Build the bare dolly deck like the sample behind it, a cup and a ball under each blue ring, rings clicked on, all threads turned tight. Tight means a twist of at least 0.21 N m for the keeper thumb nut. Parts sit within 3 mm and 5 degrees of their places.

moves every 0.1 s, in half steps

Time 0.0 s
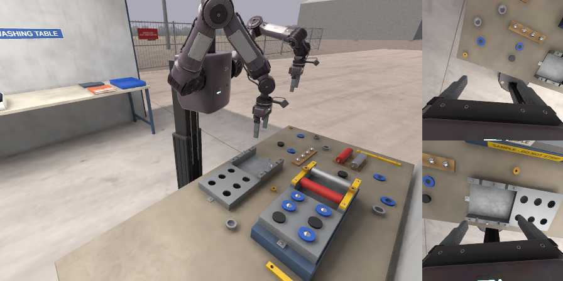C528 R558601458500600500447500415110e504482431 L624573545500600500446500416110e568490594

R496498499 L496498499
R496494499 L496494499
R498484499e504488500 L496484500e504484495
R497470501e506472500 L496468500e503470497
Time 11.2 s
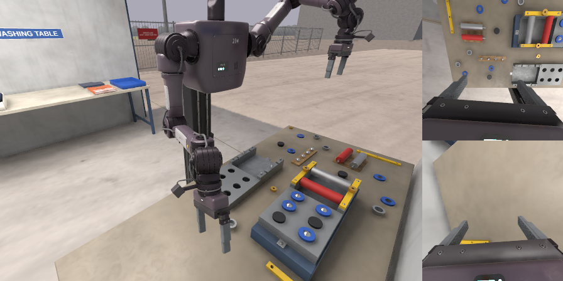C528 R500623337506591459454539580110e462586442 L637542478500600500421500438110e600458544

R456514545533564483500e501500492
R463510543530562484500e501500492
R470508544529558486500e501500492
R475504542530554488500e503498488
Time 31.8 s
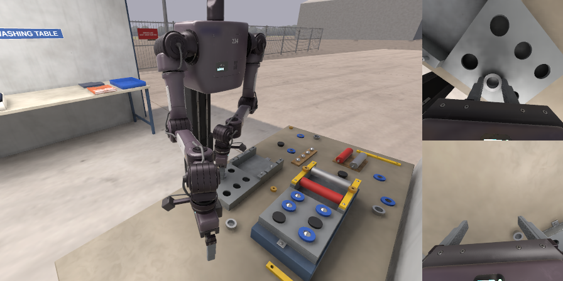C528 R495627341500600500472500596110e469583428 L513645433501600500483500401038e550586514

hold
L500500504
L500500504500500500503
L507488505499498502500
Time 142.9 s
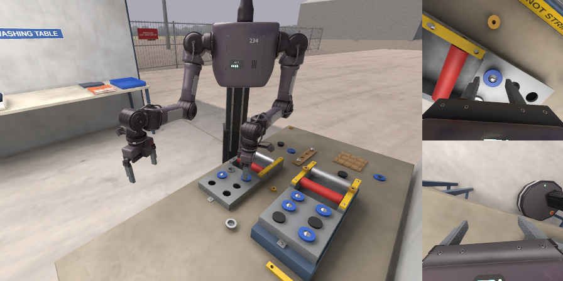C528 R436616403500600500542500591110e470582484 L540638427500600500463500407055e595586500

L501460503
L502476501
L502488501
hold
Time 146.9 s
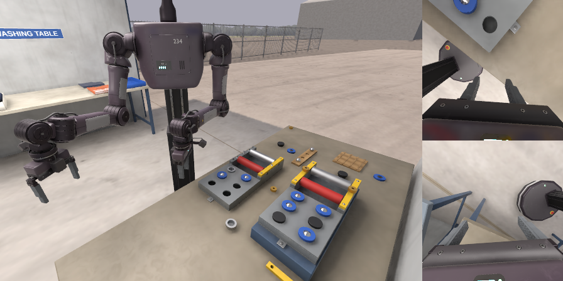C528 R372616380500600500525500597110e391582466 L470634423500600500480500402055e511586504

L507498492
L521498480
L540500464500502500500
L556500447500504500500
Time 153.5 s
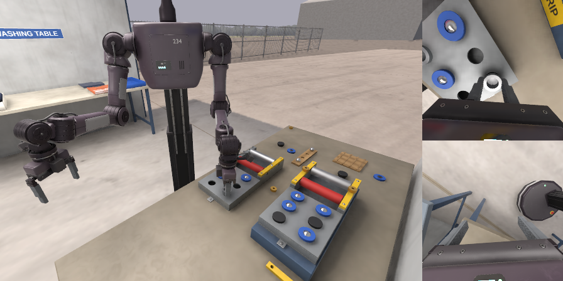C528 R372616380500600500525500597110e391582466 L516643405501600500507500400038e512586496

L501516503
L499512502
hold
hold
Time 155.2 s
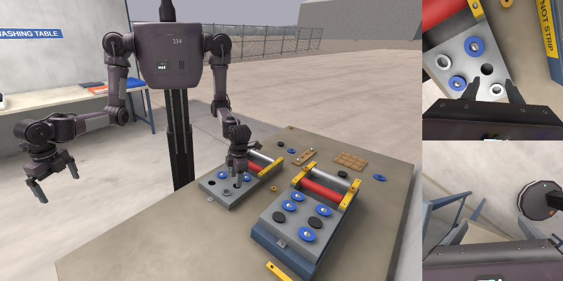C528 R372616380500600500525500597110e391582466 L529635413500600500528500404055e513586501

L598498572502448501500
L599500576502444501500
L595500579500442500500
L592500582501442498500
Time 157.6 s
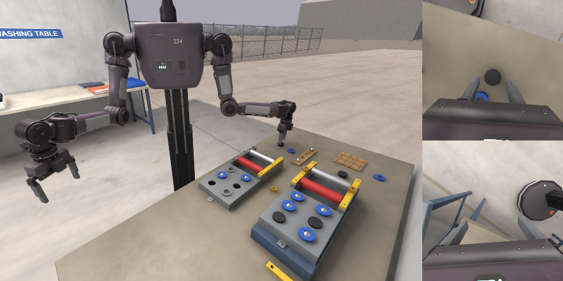C528 R372616380500600500525500597110e391582466 L610646518500600500561500579055e524585505

hold
hold
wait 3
L496498500
hold
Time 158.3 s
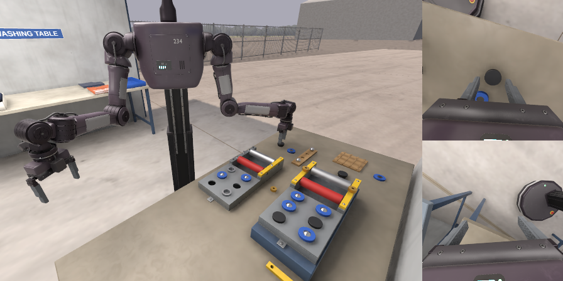C528 R372616380500600500525500597110e391582466 L610646518500600501561500579055e524585505

hold
L499500502
hold
hold
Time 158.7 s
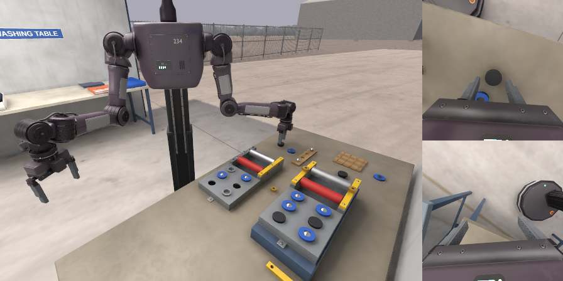C528 R372616380500600500525500597110e391582466 L610646518500600501561500579055e524585505

L498498506498500499500
hold
L497500503
hold
hold
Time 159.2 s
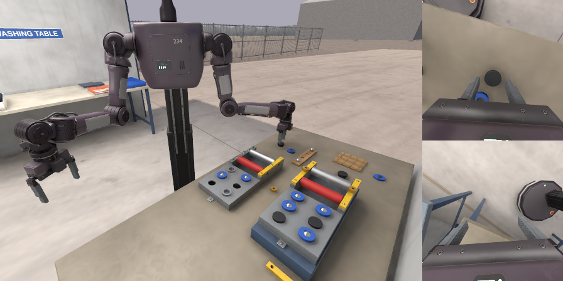C528 R372616380500600500525500597110e391582466 L609646518500600500561500579055e524585505

hold
L499510502
L499522502
L499524502
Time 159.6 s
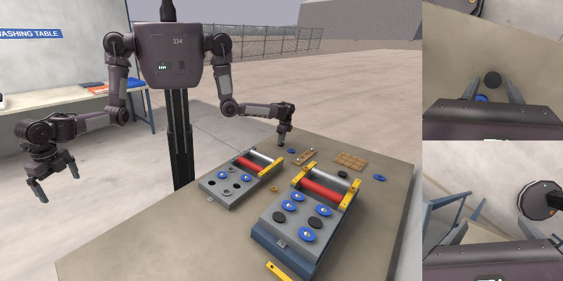C528 R372616380500600500525500597110e391582466 L609650518500600500561500579055e524585503

L499520502
L499512502
hold
L499498502500500500500
L499498502500500500474
hold
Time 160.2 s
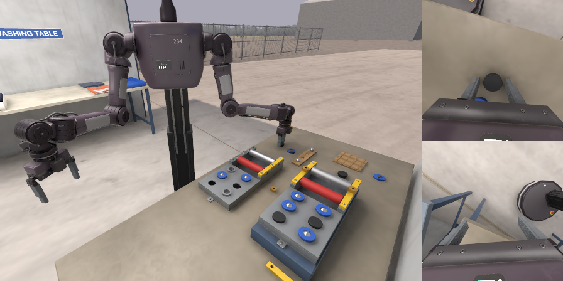C528 R372616380500600500525500597110e391582466 L610652518500600500561500579055e525585502

hold
hold
hold
hold
hold
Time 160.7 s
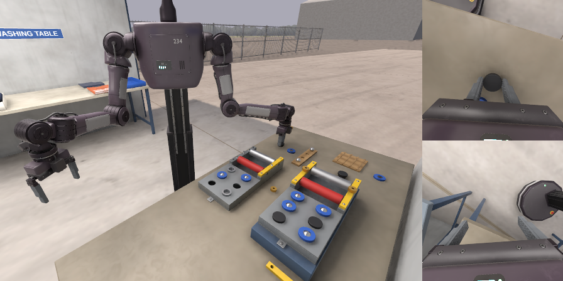C528 R372616380500600500525500597110e391582466 L610652518500600500561500579040e525585502

hold
L498478499500502500500
L497456492500504500500
L491432468500512500500
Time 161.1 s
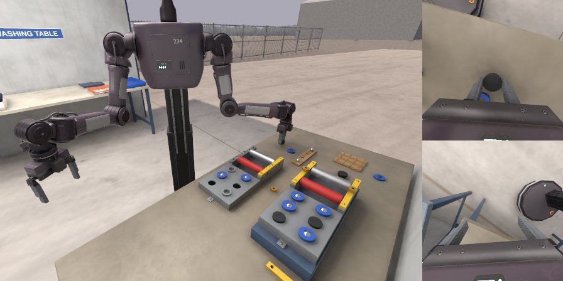C528 R372616380500600500525500597110e391582466 L609645516500600500563500577040e524585504

L484418442500522500500
L472428413499534502500e472502532
L464450391499544502500e474502517
L457476382497548501500
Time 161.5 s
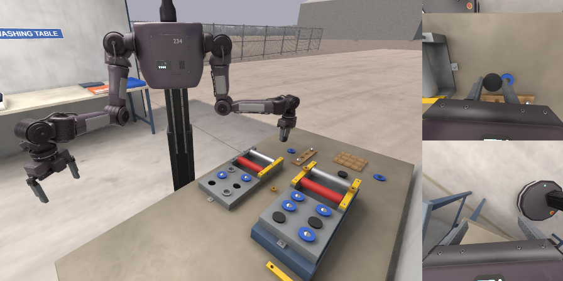C528 R372616380500600500525500597110e390582466 L605633499500600501579500561040e518586511

L451492381497550501500
L444498383498552499500
L439498387500554500500
L431498393499556502500
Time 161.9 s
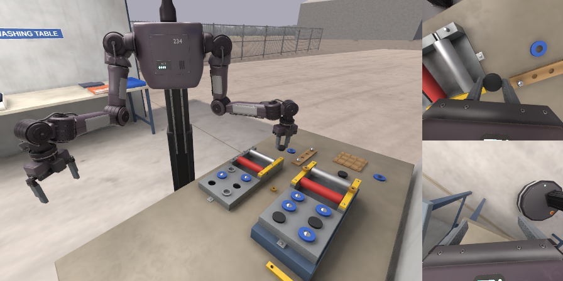C528 R372616380500600500525500597110e390582466 L593632473500600501597500526040e514586512

L425498397497556501500
L416500402498556499500
L410498408498556499500
L404498416499556502500
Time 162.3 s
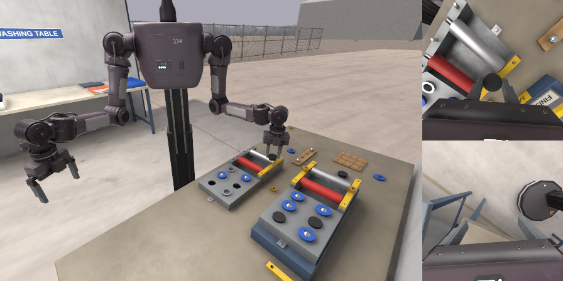C528 R372616380500600500525500597110e391582466 L572632449500600500597500478040e511586513

L400498421499558502500
L395498430498558499500
L387498438498558499500
L383500447499558502500
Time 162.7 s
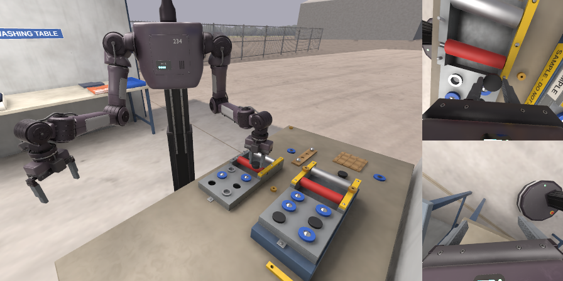C528 R372616380500600500525500597110e391582466 L548632433501600500578500438040e512586515

L381500453499558502500
L380498461499558502500
L378498466500558500500
L384500473500554500500
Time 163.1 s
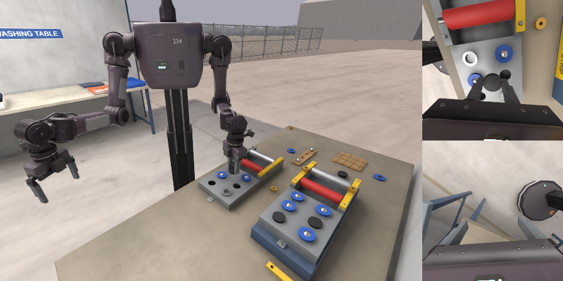C528 R372616380500600500525500597110e391582466 L521632424501600500544500410040e513586514

L395508482499548502500
L412522489499538502500
L430534491499530502500
L454532497499520502500
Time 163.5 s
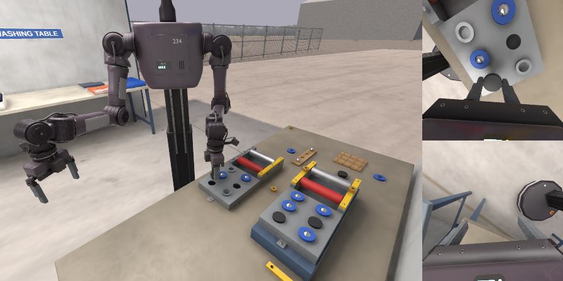C528 R372616380500600500525500597110e390582466 L503637422500600500518500402040e513586512

L472522500499512502500
hold
L499502502
L503498503498500499500
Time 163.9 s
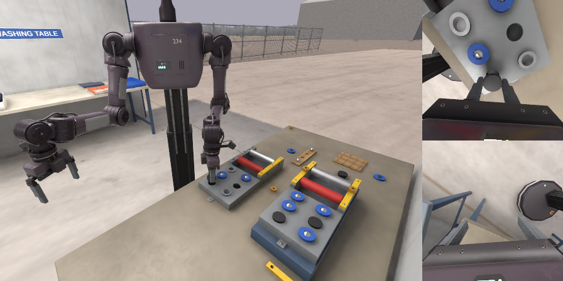C528 R372616380500600500525500597110e391582466 L501639421500600500515500401040e512586511

hold
hold
L502500501
hold
L502504501
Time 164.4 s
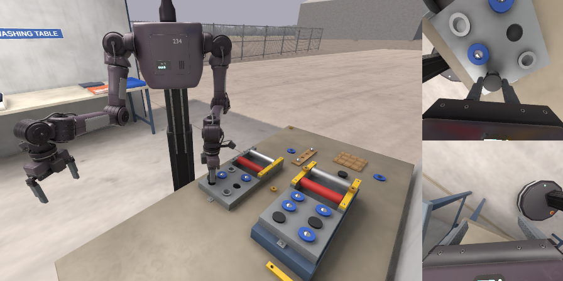C528 R372616380500600500525500597110e391582466 L501639421500600500515500401040e513586511

L501510503
L499518502
L499524502
L501526503
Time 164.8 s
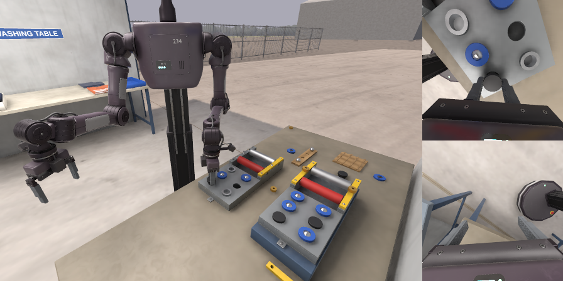C528 R372616380500600500525500597110e391582466 L501643421500600500515500401040e512586511

L502522501500500500500
L499524502
L497516501
L499514502
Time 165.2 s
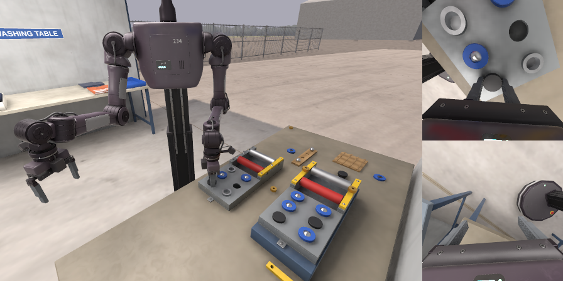C528 R372616380500600500525500597110e391582466 L501646421501600500515500401040e512586511

hold
hold
L499506502
L499500502499500502513
L499498502
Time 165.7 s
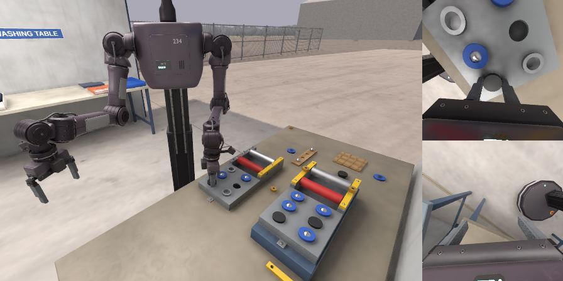C528 R372616380500600500525500597110e391582466 L501646421500600500515500401040e512586511

hold
hold
L501496503
L501480503
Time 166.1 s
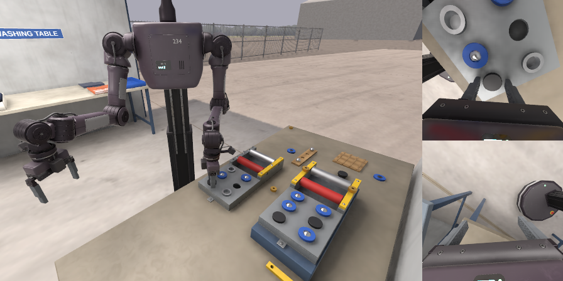C528 R371616380500600500525500597110e390582466 L501646421500600500515500401053e512586511

L505462504500498500487
L523452512500494500500
L546454520500486500500
L574470532500474500500e495498528
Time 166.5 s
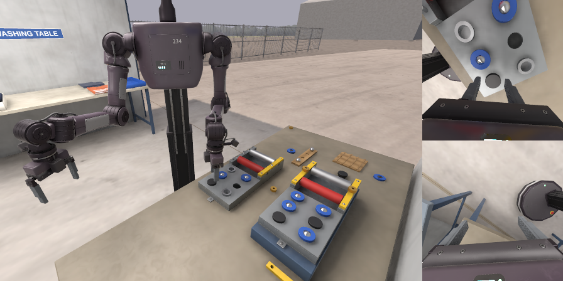C528 R371616380500600500525500597110e391582466 L506636423500600500520500402045e513586514

L598488541500464500500e486496535
L614498550500458500500
L619500552500454500500
L621500553503450499500
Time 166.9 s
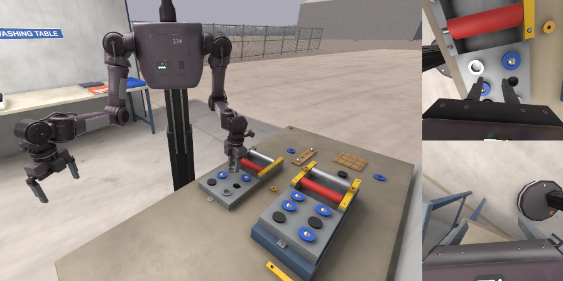C528 R372616380500600500525500597110e391582466 L526635432499600500545500411040e508584521

L620500550501450498500
L623500549501450498500
L622500551500452500500
L620500550500454500500
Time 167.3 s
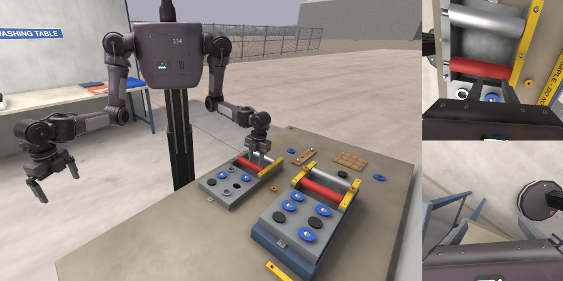C528 R372616380500600500525500597110e391582466 L552635443500600500575500434040e505585519

L620500550501454498500
L623500549501458498500
L623500549501462498500
L623498549501464498500
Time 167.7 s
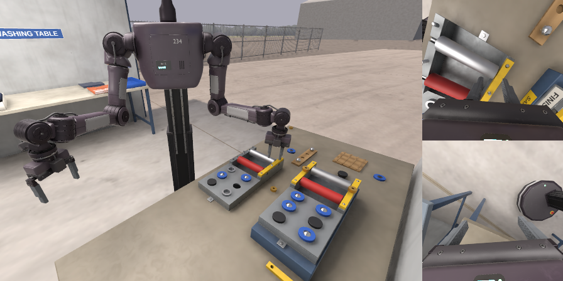C528 R372616380500600500525500597110e391582466 L582635455499600500594501465040e511586510

L620498550501466498500
L613502547498472499500
L604508542498476499500
L585522534501482498500
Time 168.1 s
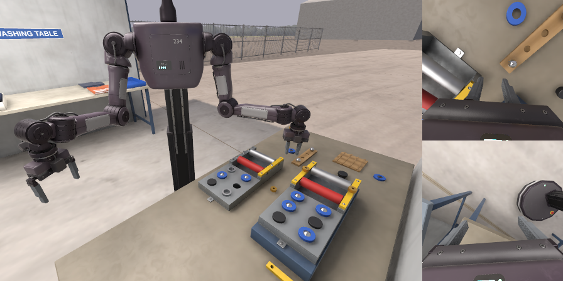C528 R372616380500600500525500597110e391582466 L606636466499600500599501487040e525585501

L564536528501488498500
L542532519501492498500
L526520510
L511508504501498498500
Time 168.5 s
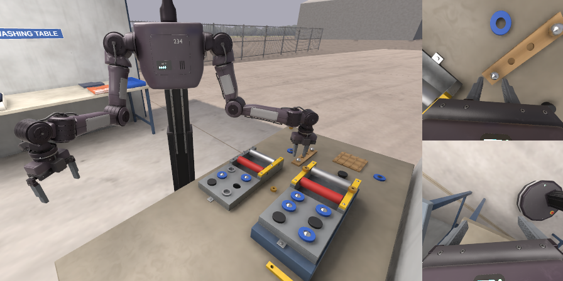C528 R372616380500600500525500597110e391582466 L617643470499600500600501494040e532583497

hold
L497498501
hold
L497500501
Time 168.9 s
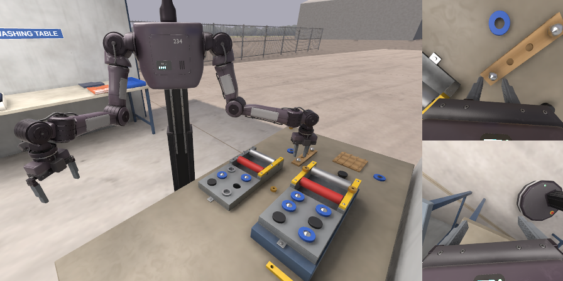C528 R372616380500600500525500597110e390582466 L618643470500600500600500494040e532583497

L500508504
L501516507
L500524506498500499500
L499528504
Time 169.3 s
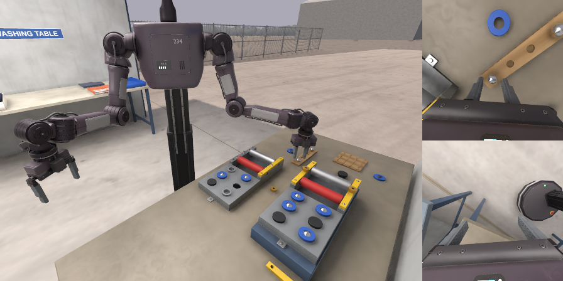C528 R372616380500600500525500597110e390582466 L618647471500600500600500494040e532582496

L497524501
L500514500
hold
L499500502
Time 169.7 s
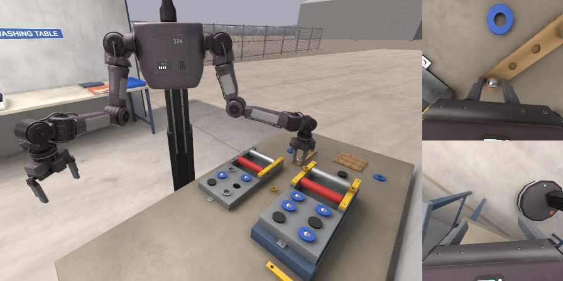C528 R372616380500600500525500597110e391582466 L618651471500600500600500494040e533582495

L499498504500500500473
hold
hold
hold
hold
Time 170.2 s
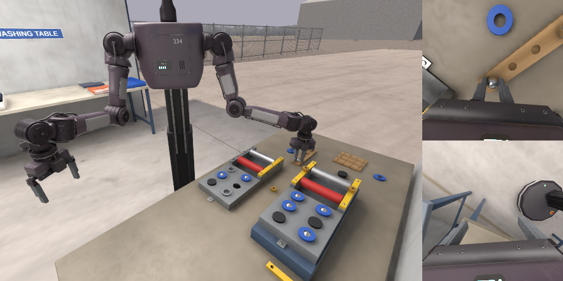C528 R372616380500600500525500597110e390582466 L618651471500600500600500494025e533582495

hold
hold
hold
L496480499
L491460496500502500500
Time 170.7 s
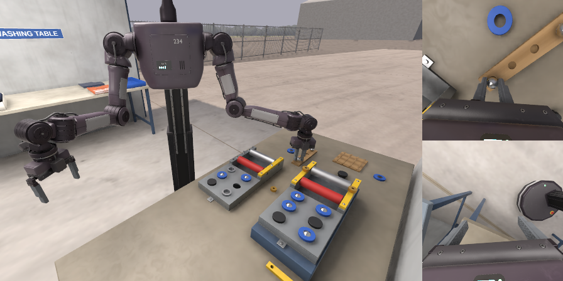C528 R372616380500600500525500597110e391582466 L618648471500600500600500494023e532582495

L474436485500506500500
L453424473500512500500
L426434458500518500500
L408454446500524500500
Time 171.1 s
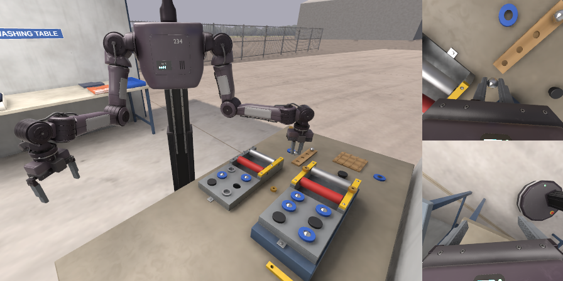C528 R372616380500600500525500597110e390582466 L606634463501600500599499483023e526584501

L396478437499528502500e448510522
L395492434499532502500e449506519
L395498434500534500500e458504518
L395500434500536500500
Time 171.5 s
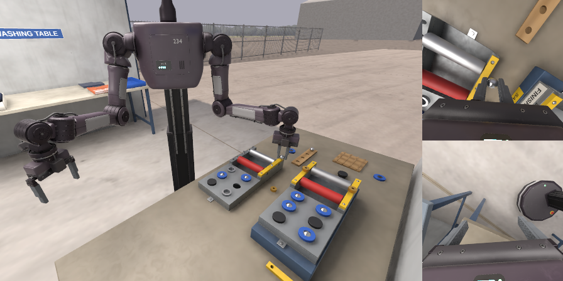C528 R372616380500600500525500597110e390582466 L586633450501600500593499463023e516586506

L394500436499536502500
L397498435499538502500
L395500434499540502500
L395502434500540500500
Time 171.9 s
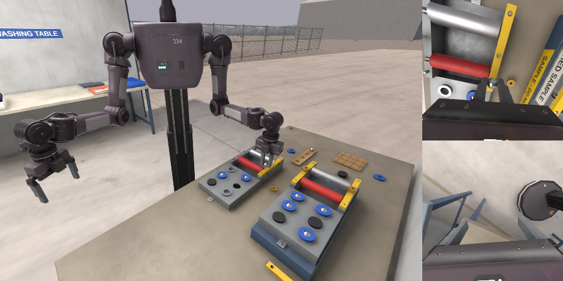C528 R372616380500600500525500597110e390582466 L560633433500600500576500435023e512586509

L397506435500540500500
L399508436499540502500
L397510435497538501500
L399512436497536501500
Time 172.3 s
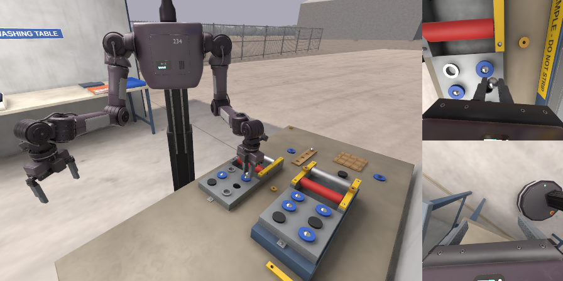C528 R372616380500600500525500597110e390582466 L537635419500600500554500416023e513586507

L407514441500534500500
L416512445500530500500
L431508457499522502500
L446504468499516502500
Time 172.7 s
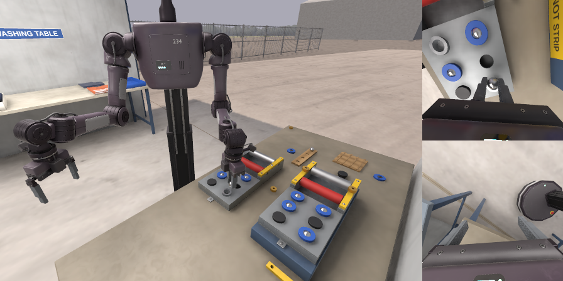C528 R372616380500600500525500597110e390582466 L520638408500600501536500407023e513586499

L465502480499512502500
L480502490
L493500495498502499500
hold
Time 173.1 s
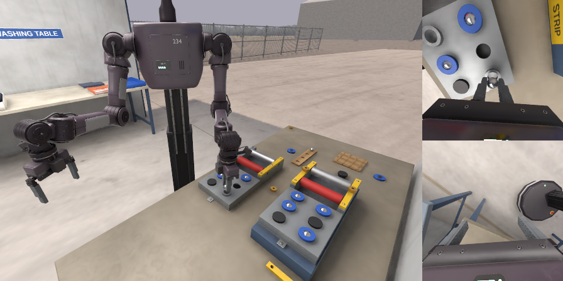C528 R372616380500600500525500597110e391582466 L516638405501600500531500405023e512586496

L501498503
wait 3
L503500503
hold
hold
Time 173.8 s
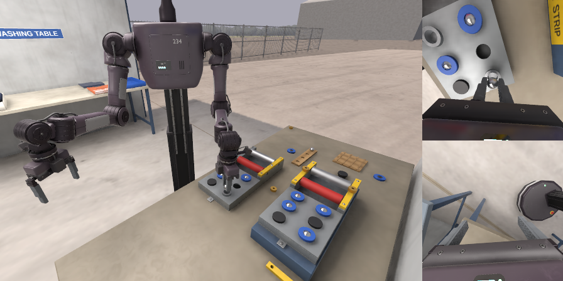C528 R372616380500600500525500597110e391582466 L516638405500600500531500405023e512586496

hold
L503506503
L503514503499500502500
L503520503
L501520503
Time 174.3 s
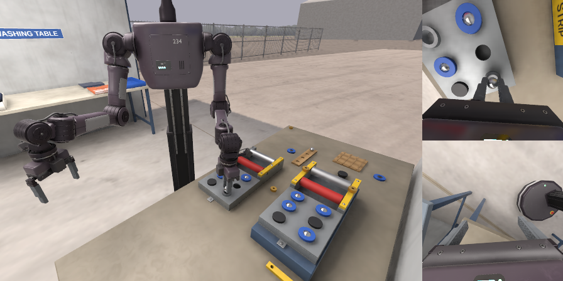C528 R372616380500600500525500597110e391582466 L517641405500600500531500405023e511586496

L501514503
L502508501500500500511
hold
hold
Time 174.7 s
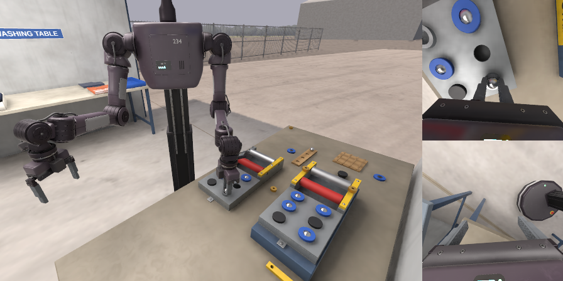C528 R372616380500600500525500597110e391582466 L517644405500600500531500405023e511586496

hold
hold
hold
L505482504500500500526
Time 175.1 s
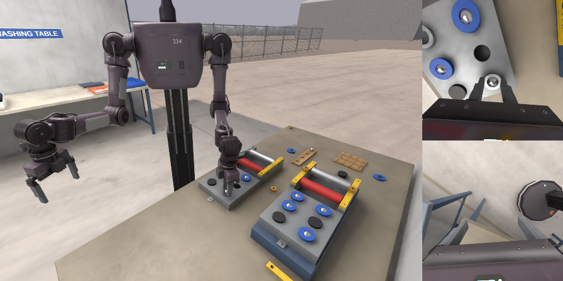C528 R372616380500600500525500597110e391582466 L517643405500600500531500405041e511586496

L512464507500498500500
L533458515500492500500
L556464527500486500500
L582480542500478500500
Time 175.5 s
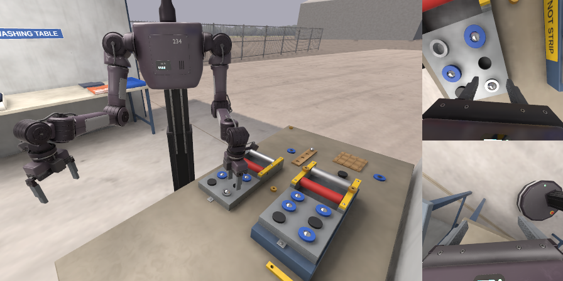C528 R372616380500600500525500597110e391582466 L526635409500600500539500408060e513586498

L603494554500472500500
L613498562500470500500
L611500566500468500500
L610500570500466500500
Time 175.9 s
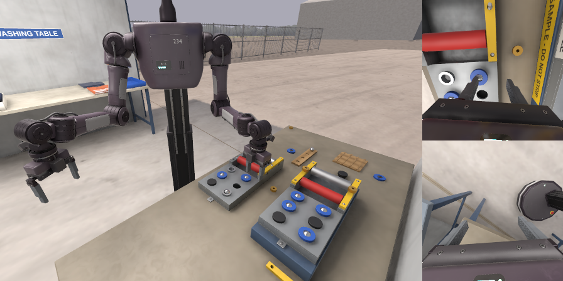C528 R372616380500600500525500597110e391582466 L547635421499600500557500418060e513586505

L608500573500466500500
L604500578501466498500
L601500581501466498500
L600500583501466498500
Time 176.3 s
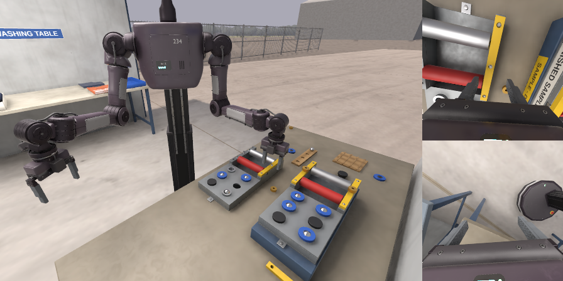C528 R372616380500600500525500597110e391582466 L573635440500600500578500438060e513586507

L597500586500466500500
L593498591500466500500
L590500594503466499500
L586500597503468499500
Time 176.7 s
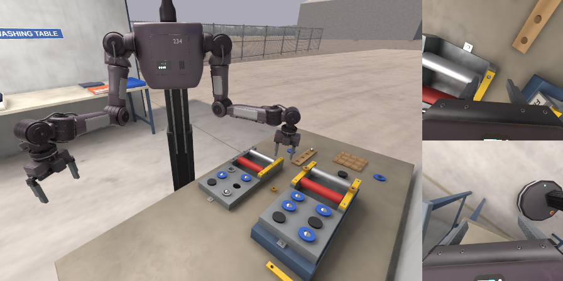C528 R372616380500600500525500597110e391582466 L593636460499600500592501460060e515586506

L583500600500470500500
L579500605500470500500
L574504605501472498500
L569520601501474498500
